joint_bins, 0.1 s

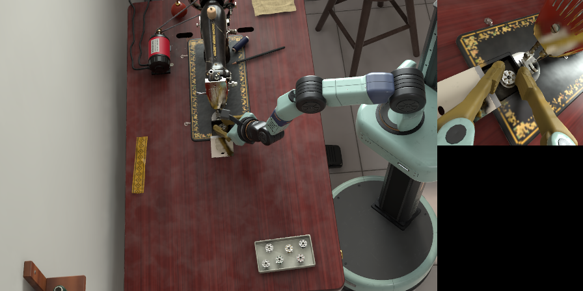R joints 49 87 74 51 -38 157, 279 -415 12, 5 -79 -61, -99 -10 4, 18. Torso joints 746. Camera 976 425 1773, -31 -39 -86, -69 72 -7

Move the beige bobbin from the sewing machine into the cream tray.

128 126 130 128 128 128 28 128
